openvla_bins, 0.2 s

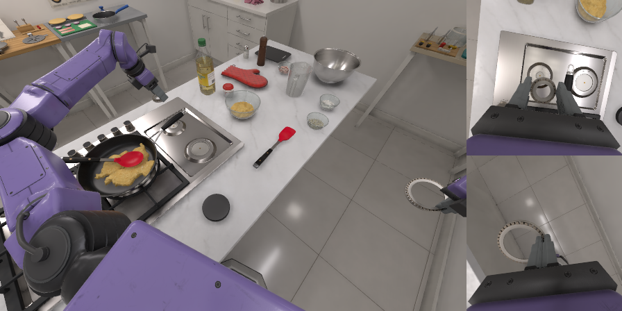R 569 136 481, 29 43 86, 50 70 -51, 4. L -291 -243 713, 24 35 90, 71 57 -41, 50. Base. Head 25 54. Camera 1547, 0 -59 -81

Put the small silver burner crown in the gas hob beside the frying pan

128 128 128 128 128 128 0 123 143 150 128 128 127 109 128 128 128 128 128
